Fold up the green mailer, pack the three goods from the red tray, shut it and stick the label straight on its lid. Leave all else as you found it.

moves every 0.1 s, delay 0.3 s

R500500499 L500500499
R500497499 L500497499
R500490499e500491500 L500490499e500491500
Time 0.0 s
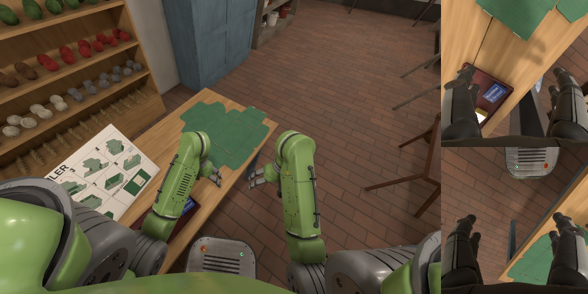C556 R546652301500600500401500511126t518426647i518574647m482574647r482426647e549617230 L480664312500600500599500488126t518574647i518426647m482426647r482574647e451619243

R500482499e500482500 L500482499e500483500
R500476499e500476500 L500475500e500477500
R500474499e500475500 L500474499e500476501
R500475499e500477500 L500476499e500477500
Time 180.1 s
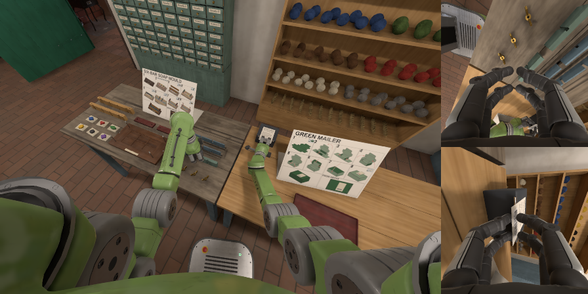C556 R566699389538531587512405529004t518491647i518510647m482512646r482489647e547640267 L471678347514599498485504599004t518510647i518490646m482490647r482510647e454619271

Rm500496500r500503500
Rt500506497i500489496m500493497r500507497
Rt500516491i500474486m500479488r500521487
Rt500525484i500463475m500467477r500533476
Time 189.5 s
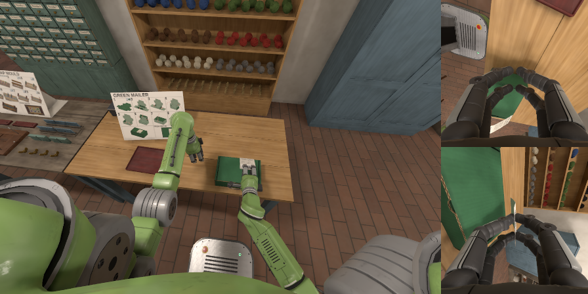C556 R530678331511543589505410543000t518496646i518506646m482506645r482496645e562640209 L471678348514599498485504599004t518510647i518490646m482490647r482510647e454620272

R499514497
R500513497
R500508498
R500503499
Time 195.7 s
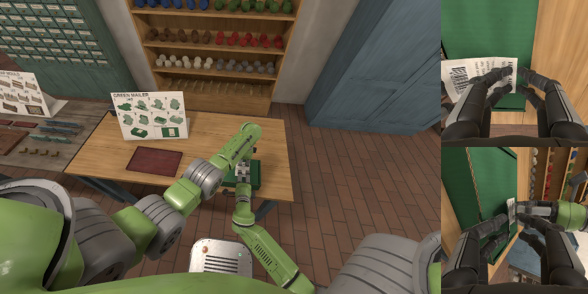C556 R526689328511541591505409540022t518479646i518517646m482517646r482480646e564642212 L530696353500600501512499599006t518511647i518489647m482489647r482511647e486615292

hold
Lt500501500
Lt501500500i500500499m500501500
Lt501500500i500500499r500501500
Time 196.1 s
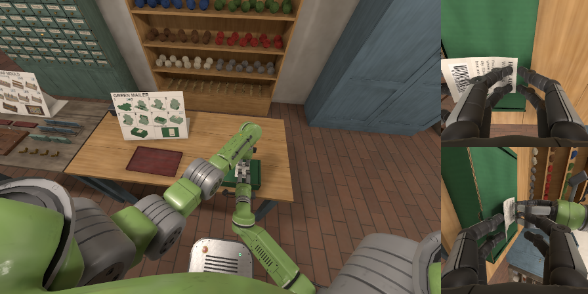C556 R526688327511541591505409540035t518475647i518525647m482525647r482475647e564642212 L530696353500600501512499599006t518511647i518489647m482489647r482511647e486615292

Lt500499500r500500499
R499501501 Lm500501500r500500499
Lr500499500
R500501501
Lm500502500
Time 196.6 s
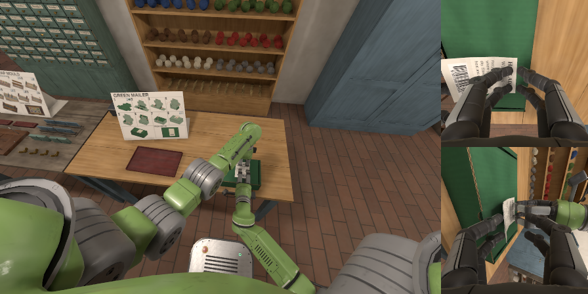C556 R526688327511541591505409540036t518474646i518526647m482526647r482474646e564642212 L530696353500600501512499599005t519511647i518489646m482489647r482511647e486615292

Li500501500
hold
Rt500499500m500501500r500499500 Lt500499500
Lm500503499
R499500499i500501500m500501500r500499500
Rm500501500r500499500
R500500499t500499500i500502500m500501500r500499500 Lm500502500
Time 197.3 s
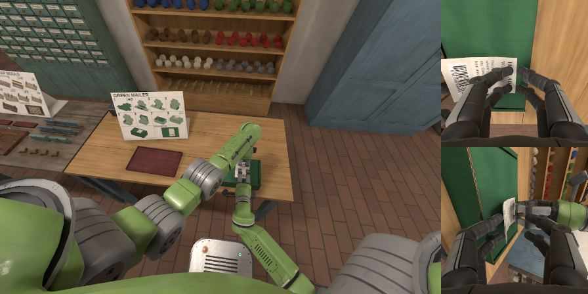C556 R526689328511541591505409540036t518474646i518526647m482526647r482474646e564642212 L530696353500600501512499599004t519511647i518490646m482489647r482510647e486615292

R500499498m500501500r500499500
Li500500501
Lm500500501
R499500500 Lm500499501r500501501
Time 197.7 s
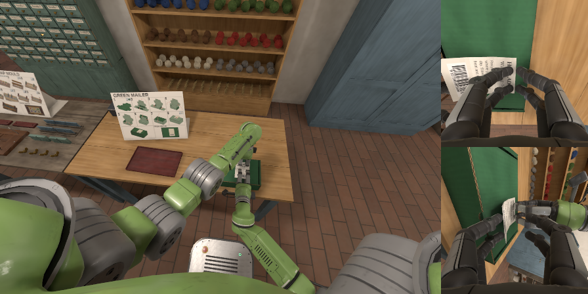C556 R526689327511541591505409540038t518473646i518527647m482527647r482473646e564642212 L530697353500600501512499599004t519510646i518490646m482491646r482509646e486615291

hold
Lr500502501
Rt500499500m500501500r500499500 Li500499501m500498501
R500500499
Rt500499500i500501500m500502500r500499500 Lt499500501m500497501
R499500499m500501500r500499500
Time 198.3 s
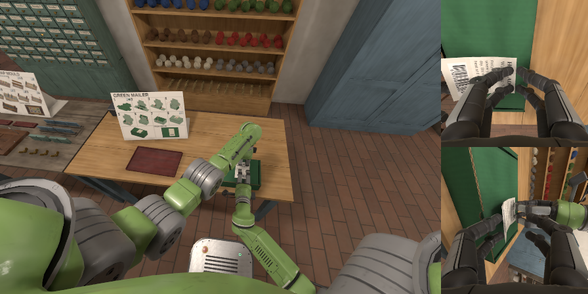C556 R526689327511541591505409540040t518472646i518528647m482528647r482472646e565642212 L530696353500600501512499599003t519510647i518490646m482492646r482509646e486615292

R499500499t500499500i500502500m500501500r500498500 Lm500496501
R499500498t500499500m500501500
Rr500499500 Lt499501500
Li500499501m500497501
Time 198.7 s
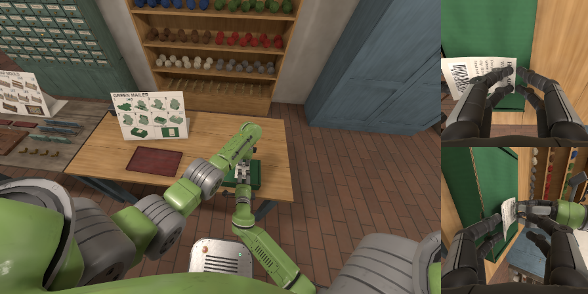C556 R526689326511541591505409540042t518471646i518529647m482529647r482471646e565642211 L530696353500600501512499599003t518509647i518490647m482491646r482509647e486615292

Lt500501500r500503501
hold
Lt500501500
Rt500499500i500501500m500501500r500499500 Li500498500m500496501
Li500497501
R500500499t500499500m500501500 Lr500502501
Rt500499500m500501500r500499500
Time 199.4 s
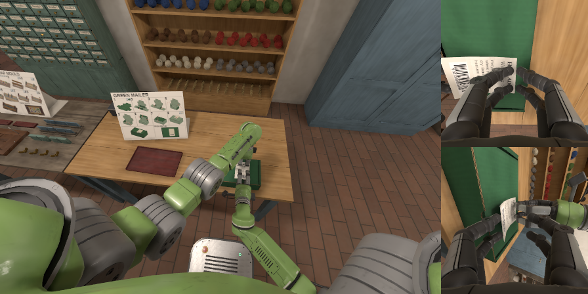C556 R526689326511541591505409540044t518470646i518530647m482530647r482470646e565642211 L530696353500600501512499599003t518510646i518491646m482491646r482510646e486615292

R500499498t500499500i500501500m500501500r500499500 Lt501502501
Rt500499500m500501500r500499500
R499500499 Lm500496502
hold
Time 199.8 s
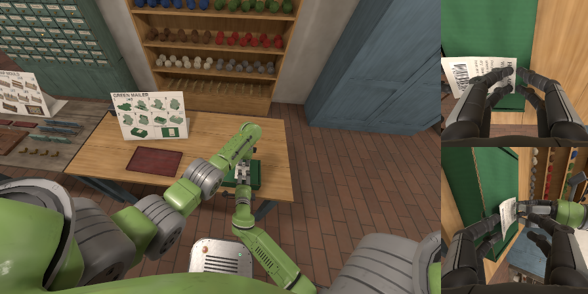C556 R526689326511541591505409540046t518469646i518531647m482531647r482469646e565642211 L530697353500600501512499599003t518510646i518490646m482490646r482510646e486615292

hold
Lt500502502i500497502
hold
hold
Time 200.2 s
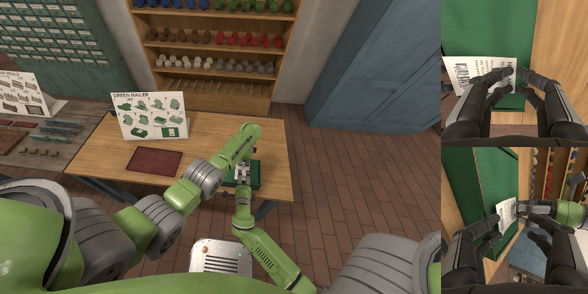C556 R526689325511541591505409540047t518468646i518531647m482531647r482468646e566642211 L530697353500600501512499599003t519510646i518490646m482490646r482510646e486615292

Lm500497502
R500500499
Lr500502501
Lt500503501
Li500496501
hold
Rt500499500i500501500m500501500r500499500
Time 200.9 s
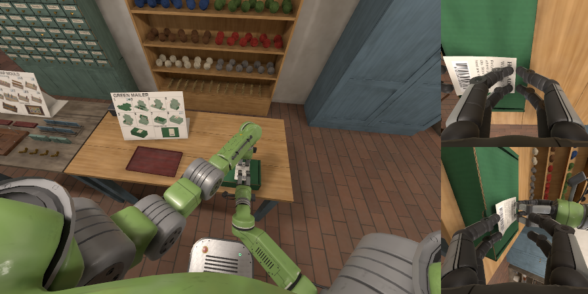C556 R526689325511541591505409540047t518468646i518531647m482531647r482468646e566642211 L530696353500600501512499599003t518509647i518490647m482490647r482510647e486615292

Lr500501501
R499499499t500499500i500502500m500502500r500498500 Lt500503501
Rt500499500 Li500497502
R500500498t500498500i500502500m500502500
Rr500499500 Lm500496502
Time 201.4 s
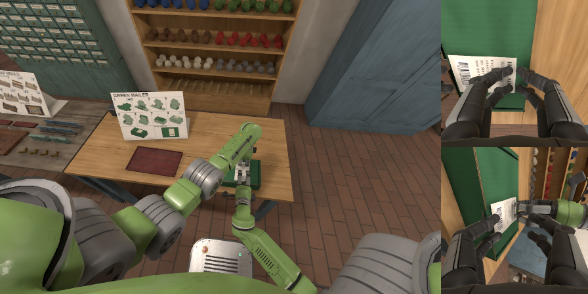C556 R526689325511541591505409540048t518468646i518532647m482532647r482468646e566642211 L530696353500600501512499599004t519510647i518490647m482490647r482511647e486615292

R499500499 Lt500503501
hold
hold
R500500500
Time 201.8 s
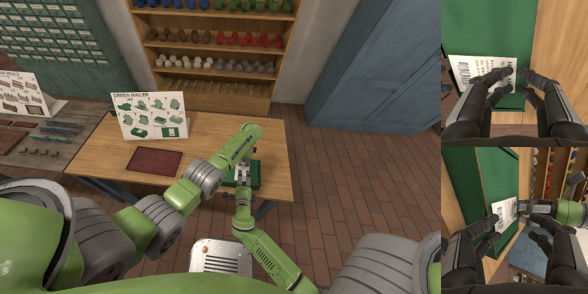C556 R526689324511541591505409541051t518466646i518533647m482534647r482467646e566642211 L530696353500600501512499599004t519510647i518490647m482490647r482511647e486615292

Lr500500501
R500499498t500499500i500502500m500502500r500498500
R500496489 L496508496
R502492479t500497500i500503500m500503500r500497500 L496507494i500497501
R511488473t500497500i500503500m500503500r500497500 L496501488m500496501
R520485470 L496496482t500501500
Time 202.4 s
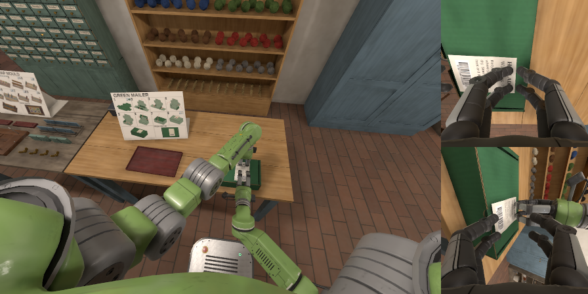C556 R526688324511541591505409540052t518466646i518534647m482534647r482466646e567642211 L530696353500600501512499599005t519511647i518490647m482490647r482510647e486615292

R527483468 L496495480i500499500r500499499
R530482468 L496497481t500498499i500502499m500502499
R532483468 L497504485m500503499r500497498
R531484470 L498508491i500502499m500503499
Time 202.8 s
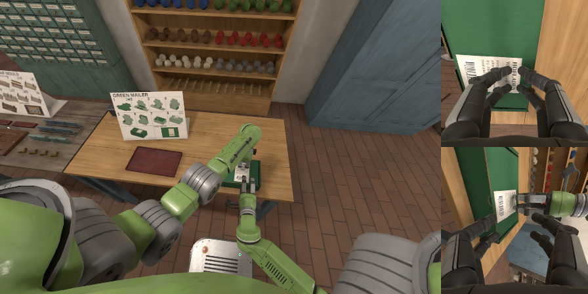C556 R530684313511541590505409541059t518463646i518537647m482537647r482463646e576636204 L529696348500600500512500599009t519513647i518487648m482487648r482512648e484617287

R523488478 L498501490t500499500
R514492487 L496493486
R506496494 L496494485
L497501485
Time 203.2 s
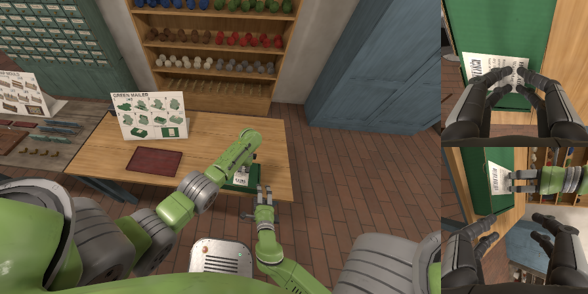C556 R544676300511541590505409541059t518463646i518538647m482538647r482463646e589624192 L528696343500600500512500599006t519511646i518489647m482489647r482510646e482619283

R499500499 L498507489
L499508494
L498500491
L497493485
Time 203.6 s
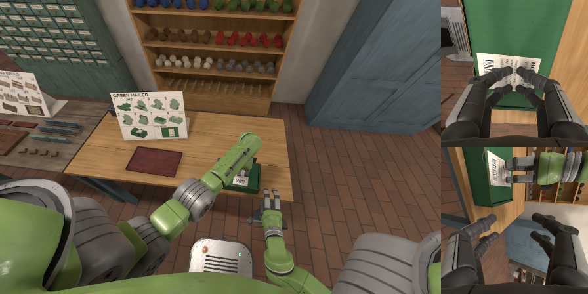C556 R548674296511541591505409541059t518463646i518538647m482538647r482463646e591620188 L527695337500600500512500599005t519510647i518489647m482490647r482510646e479621277

L497494484
L497501485
L498508490
L499507496
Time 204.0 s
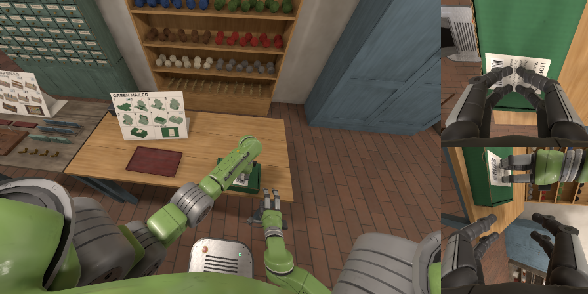C556 R548674296511541591505409541059t518463646i518538647m482538647r482463646e591620188 L527696333500600500512500599005t519510647i518489647m482490647r482510646e477622274

L499490498
L497473498t500504500i500497500m500497500r500504500
L488466500500498499500t500509500i500492500m500491500r500509500
L476469500499496498500t500514500i500487500m500486500r500514500
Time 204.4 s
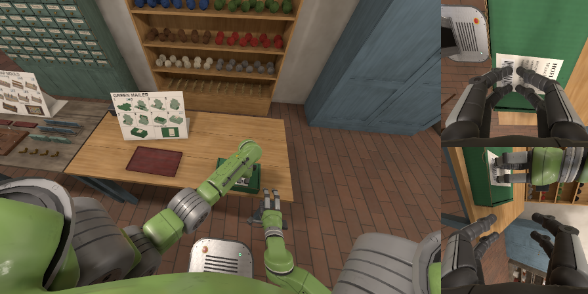C556 R548674296511541591505409540059t518463646i518538647m482538647r482463646e591620189 L527697329500600500512500599004t519510646i518489647m482490647r482510646e476624272

L464474500499495498500t500516500i500483500m500483500r500517500
L456478501499493498500t500514500i500484500m500485500r500516500
L452480502499492497500
L451481502499492497500i500495500
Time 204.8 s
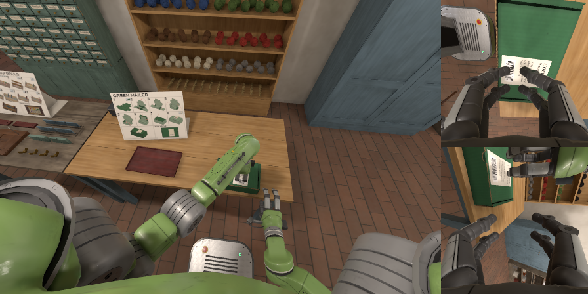C556 R548674296511541591505409541059t518463646i518538647m482538647r482463646e591620188 L521685328502600500509500600020t519519647i518483646m482482647r482517646e471621268

L452481502499493498500
L452481502498493498500
Re500499500 L452481502498492498500e486500492
L455482502499492498500e489502494
